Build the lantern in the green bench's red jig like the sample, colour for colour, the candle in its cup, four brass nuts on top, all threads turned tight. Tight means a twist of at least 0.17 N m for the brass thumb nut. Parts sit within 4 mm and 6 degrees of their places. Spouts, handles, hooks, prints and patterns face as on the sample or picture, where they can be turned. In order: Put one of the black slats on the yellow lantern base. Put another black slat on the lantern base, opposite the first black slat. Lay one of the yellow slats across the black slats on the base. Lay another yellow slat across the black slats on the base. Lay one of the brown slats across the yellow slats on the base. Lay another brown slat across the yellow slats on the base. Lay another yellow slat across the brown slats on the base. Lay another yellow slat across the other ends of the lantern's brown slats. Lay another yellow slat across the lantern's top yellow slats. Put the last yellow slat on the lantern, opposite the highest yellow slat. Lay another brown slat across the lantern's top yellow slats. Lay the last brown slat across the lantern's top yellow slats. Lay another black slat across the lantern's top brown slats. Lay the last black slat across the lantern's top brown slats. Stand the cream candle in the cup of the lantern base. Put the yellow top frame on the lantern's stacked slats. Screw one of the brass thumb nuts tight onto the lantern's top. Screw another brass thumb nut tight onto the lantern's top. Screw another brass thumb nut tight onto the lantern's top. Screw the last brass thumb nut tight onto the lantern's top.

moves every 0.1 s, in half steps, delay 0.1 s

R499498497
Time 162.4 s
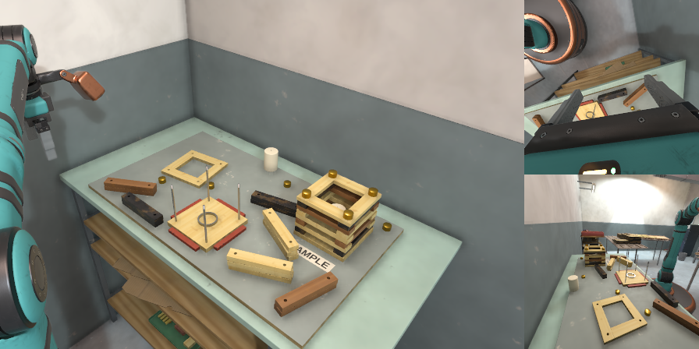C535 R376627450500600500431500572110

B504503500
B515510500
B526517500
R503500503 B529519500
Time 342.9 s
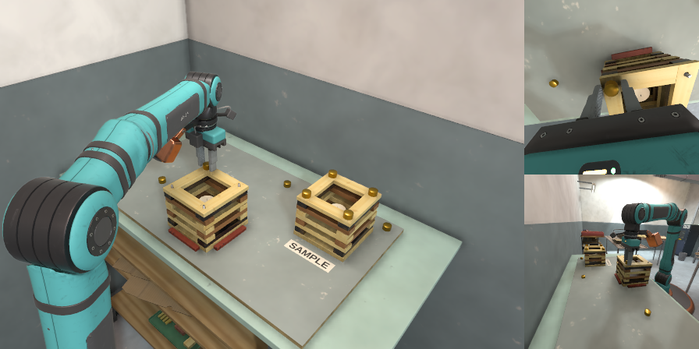C535 R466663487500600500583500444033

hold
R501498498500500500467
hold
hold
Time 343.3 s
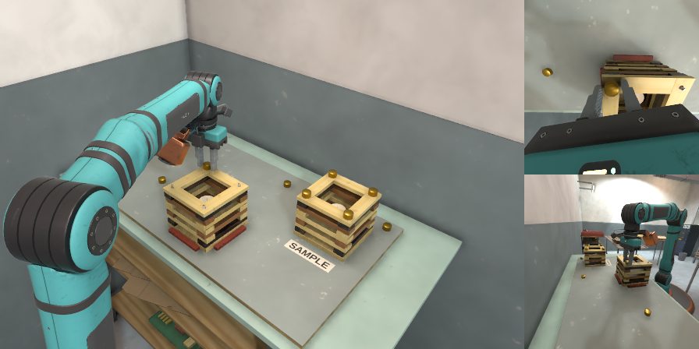C535 R466663487500600500589500455029

hold
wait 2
R499498497500534500500
R499498497500572500500
R499498497500604500500
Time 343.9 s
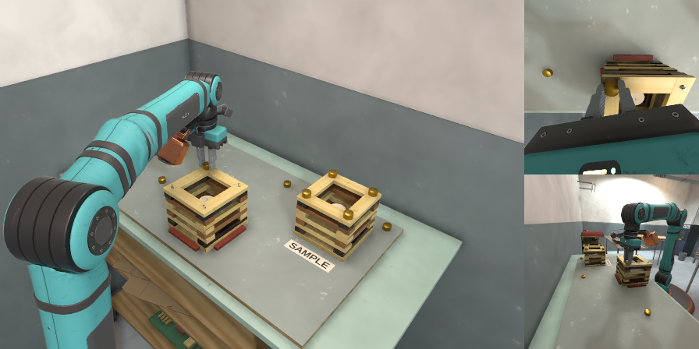C535 R466663487500600500587500451024

R499498497500620500500
R499498497500626500500
R499498497500630500500
R499498497500630500500
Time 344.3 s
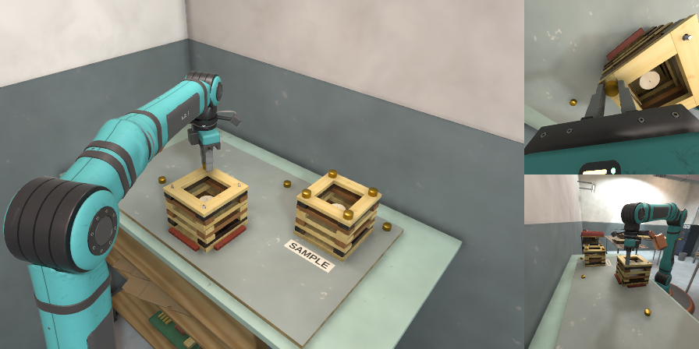C535 R466663487500600500533500406024

R499498497500630500500
R499498497500630500500
R499498497500630500500
R501498498500630500500
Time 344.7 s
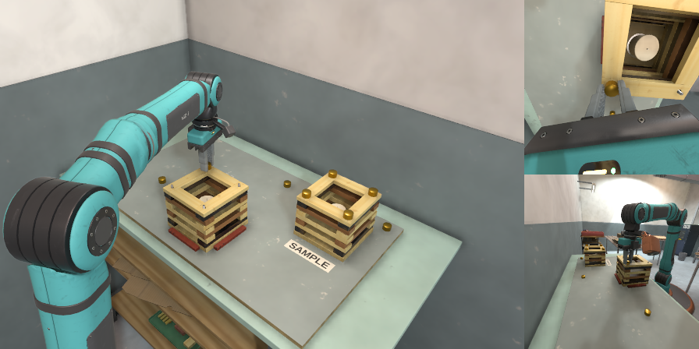C535 R466663487500600500452500412024

R501498498500630500500
R501498498500630500500
R501498498500630500500
R501496498500630500500
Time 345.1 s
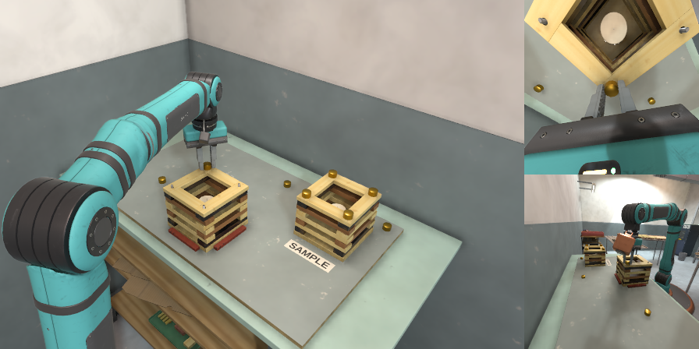C535 R466663487500600500403500476024

R501496498500630500500
R501496498500630500500
R501496498500630500500
R501496498500630500500
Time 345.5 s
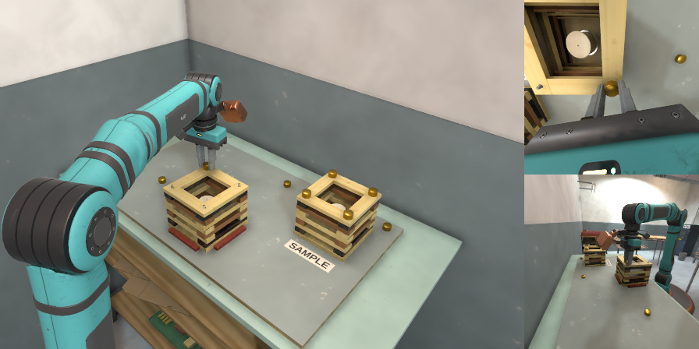C535 R466663487500600500417500555024

R501496498500630500500
R501496498500630500500
R501496498500632500500
R501496498500632500500
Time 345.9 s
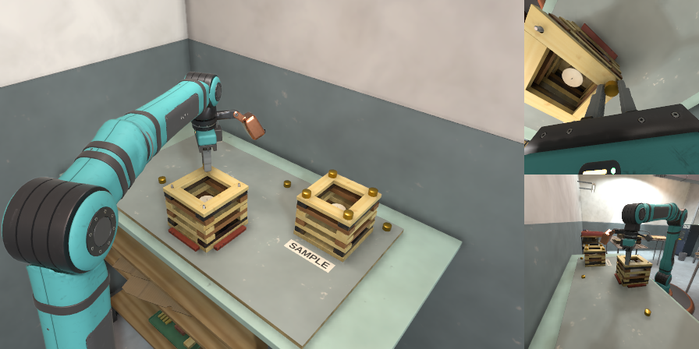C535 R466663487500600500484500599024

R501496498500630500500
R501496498500630500500
R501496496500630500500
R501496496500630500500
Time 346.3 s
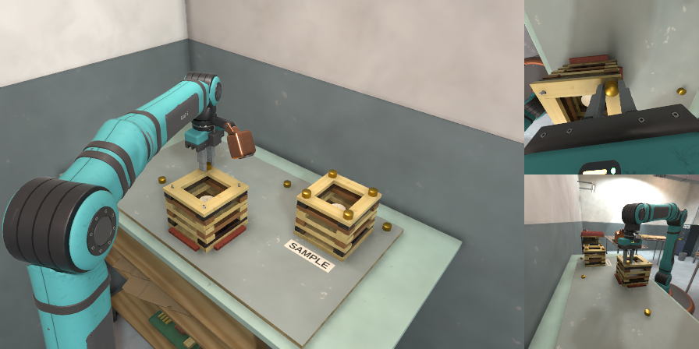C535 R466663487500600500563500578024

R501496496500624500500
R501496496500596500500
R501496496500562500510
R501496496500528500500
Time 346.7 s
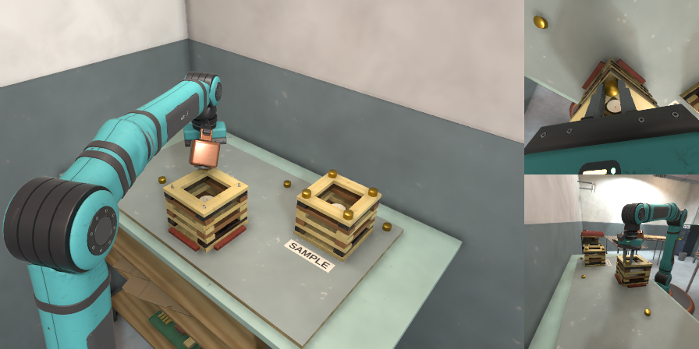C535 R466663487500600500599500512024

R499496497500510500500
hold
hold
hold
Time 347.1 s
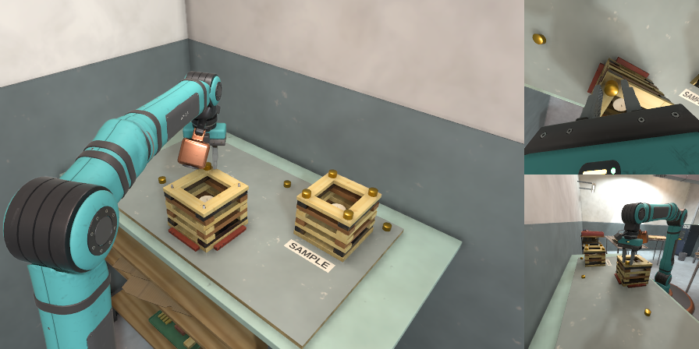C535 R466663487500600500600500499034

R501498496500466500500
R501498496500430500500
R501498498500398500500
R499496497500384500500
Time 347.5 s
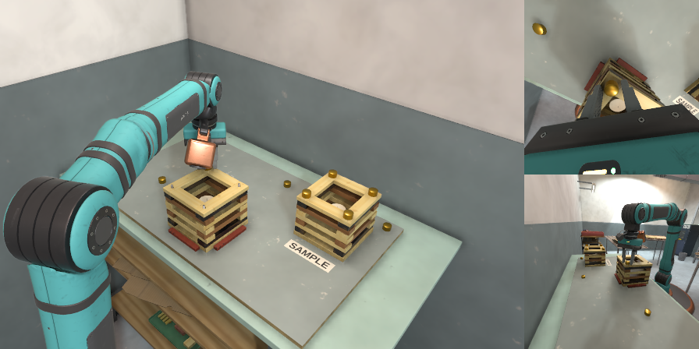C535 R466663487500600499598500518034

R499496497500378500500
R499496497500376500500
R501498498502374501500
R501498498502374501500
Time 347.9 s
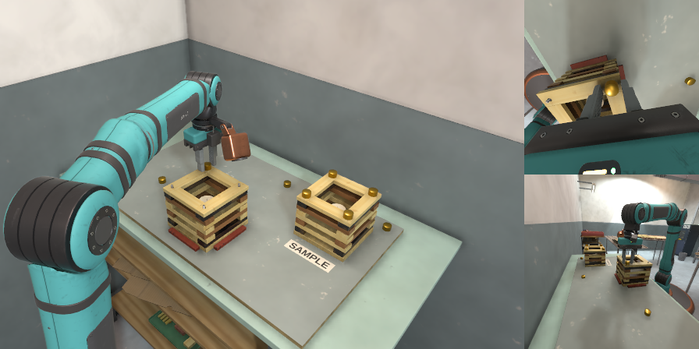C535 R466663487500600499559501581034

R501498496502374501500
R499496496500374500500
R499496496500374500500
R499496497502374501500
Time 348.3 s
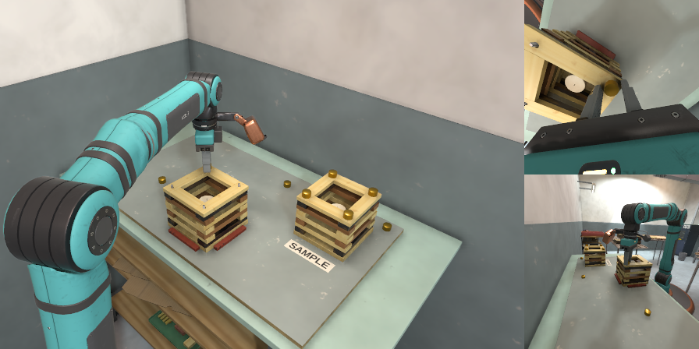C535 R466663487500600499483500598034

R501498498502374501500
R501498498502374501500
R501498498502376501500
R499496497502376501500
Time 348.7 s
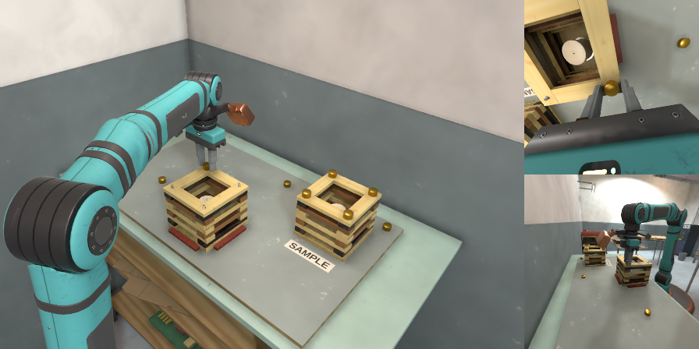C535 R466663487500600500417500556034

R499496496502374501500
R499496496500374500500
R501498496500374500500
R501498498500374500500
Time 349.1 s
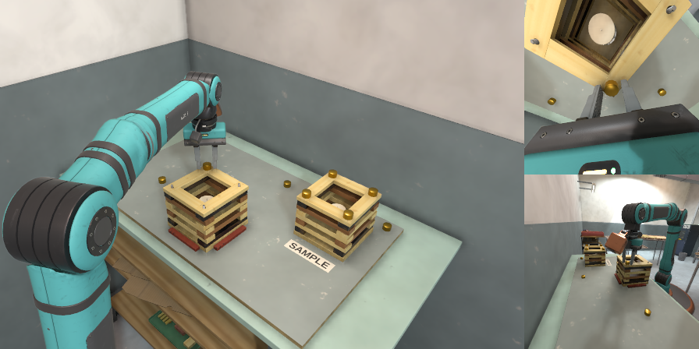C535 R466663487500600500402500479034

R501498498499374502500
R499496497499374502500
R501498498499376502500
R501498498500376500500
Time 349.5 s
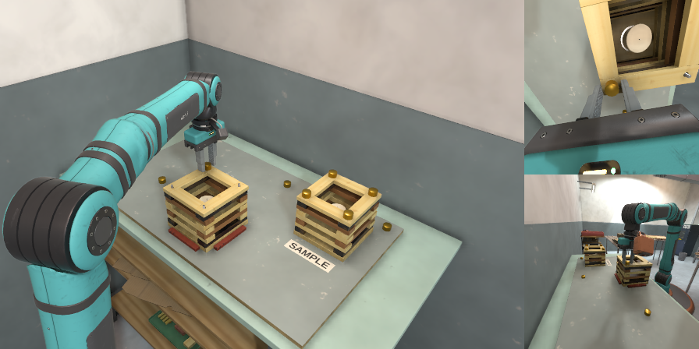C535 R466663487500600500456500410034

R501498498500374500500
R499496497500374500500
R499496496499374502500
R499496496500376500500
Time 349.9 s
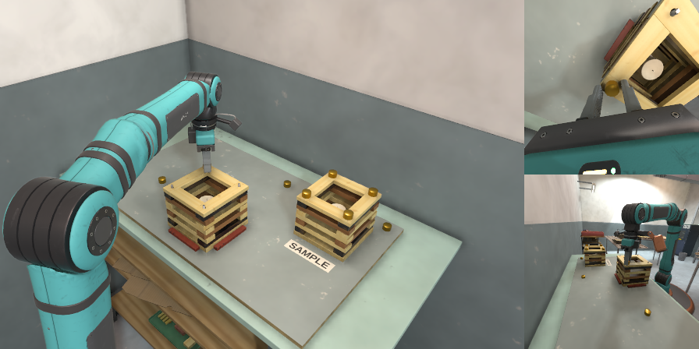C535 R466663487500600500524500403034

R501498498500386500500
R501498498500402500500
R501498498498436499500
hold
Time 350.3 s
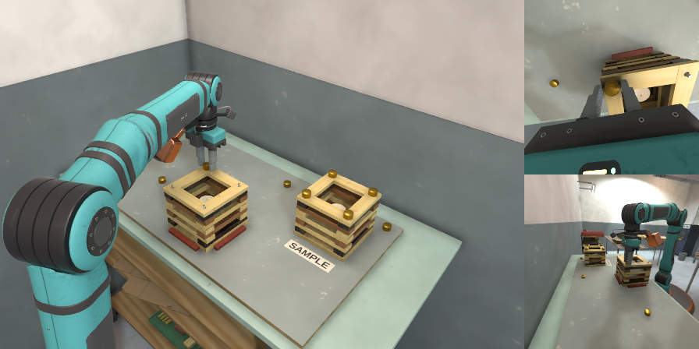C535 R466663487500600500583500444034

hold
R499496497500500500466
hold
hold
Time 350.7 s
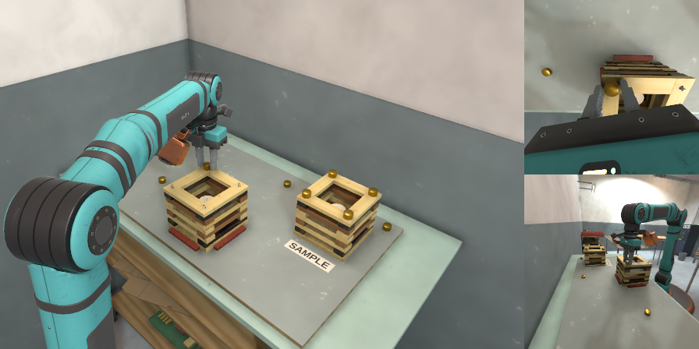C535 R466663487500600499590500456024

hold
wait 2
R499496497502536501500
R499496497500572500500
R499496497500604500500
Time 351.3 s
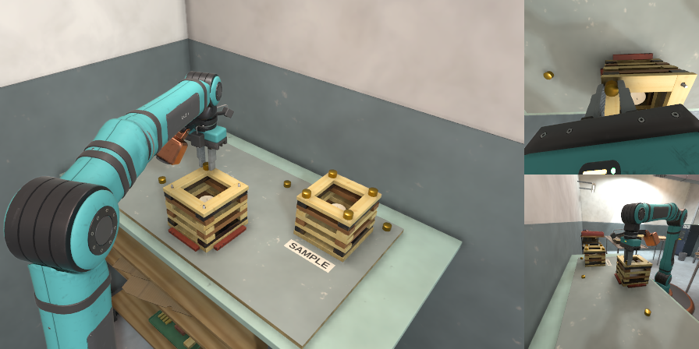C535 R466663487500600499579500439023

R499496497500618500500
R499496497500628500500
R499496497500630500500
R499496497501632498500
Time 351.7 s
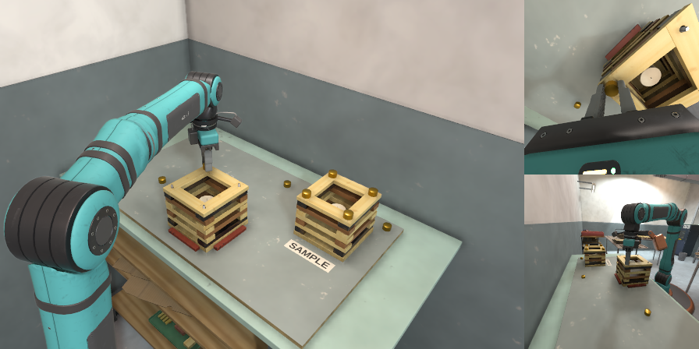C535 R466663487500600500523500403023

R499496497501630498500
R499496497501630498500
R501496498501630498500
R501496498500632500500
